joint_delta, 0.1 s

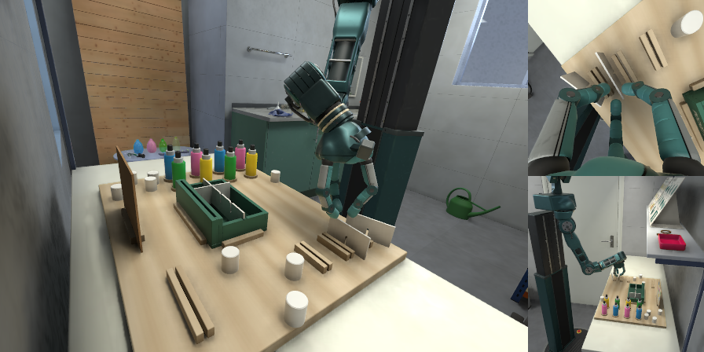R joints -48 14 96 51 -98 102, 267 372 947, -6 19 -98, 73 -66 -17, 22, tips 0 -19 152, 16 10 152, -17 10 153. Torso joints 790. Base. Camera 536 728 1158, -27 -89 -35, -96 27 8

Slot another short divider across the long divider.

R501498494506504488501t500499501i500500500m500500500
